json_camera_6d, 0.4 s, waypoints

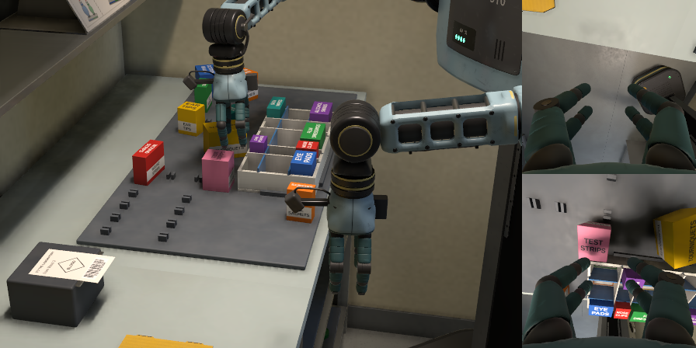R -52 -81 1716, 7 90 43, 6 -44 90, 49, tips 19 -32 131, 19 32 131, -19 33 131, -19 -32 131. L 124 140 1232, 0 90 44, 6 -44 89, 49, tips 19 32 131, 19 -32 131, -19 -32 131, -19 32 131. Base. Camera 810, 0 -89 -45
{"right": {"position": [-0.052, -0.081, 1.716], "rotation": [-0.995, 0.037, 0.089, 0.064, -0.435, 0.898], "gripper": 0.049, "thumb": [0.019, -0.032, 0.131], "index": [0.019, 0.032, 0.131], "middle": [-0.019, 0.033, 0.131], "ring": [-0.019, -0.032, 0.131]}, "left": {"position": [0.124, 0.140, 1.232], "rotation": [-0.998, -0.025, 0.049, 0.055, -0.443, 0.895], "gripper": 0.049, "thumb": [0.019, 0.032, 0.131], "index": [0.019, -0.032, 0.131], "middle": [-0.019, -0.032, 0.131], "ring": [-0.019, 0.032, 0.131]}, "base": [0.000, 0.000, 0.000]}

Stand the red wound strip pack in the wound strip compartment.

{"right": {"position": [-0.138, -0.090, 1.736], "rotation": [-0.555, -0.261, 0.790, 0.830, -0.240, 0.504], "gripper": 0.050, "thumb": [0.019, -0.033, 0.131], "index": [0.019, 0.033, 0.131], "middle": [-0.019, 0.033, 0.131], "ring": [-0.019, -0.033, 0.131]}, "left": {"position": [0.124, 0.140, 1.233], "rotation": [-0.998, -0.028, 0.057, 0.063, -0.438, 0.897], "gripper": 0.048, "thumb": [0.019, 0.032, 0.131], "index": [0.019, -0.032, 0.131], "middle": [-0.019, -0.032, 0.131], "ring": [-0.019, 0.031, 0.131]}, "base": [0.000, 0.000, 0.001]}
